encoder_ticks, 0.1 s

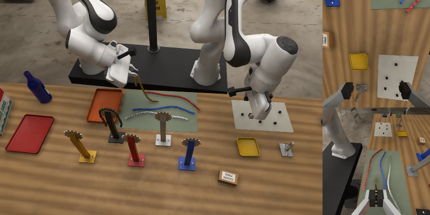R joints -96 20 140 146 65 31 73, 384 22 210, -9 79 -61, 99 12 0, 3. L joints -19 -18 -1 147 10 47 67, 471 498 170, 11 -10 -99, -99 -8 -10, 80. Camera 1008 233 857, -58 -9 -81, -14 99 -2
960,2270,3640,3712,2787,2402,2878,3,1826,1847,2034,3719,2159,2586,2812,80

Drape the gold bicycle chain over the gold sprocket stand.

912,2314,3648,3700,2711,2426,2949,4,1826,1846,2034,3720,2159,2586,2812,80
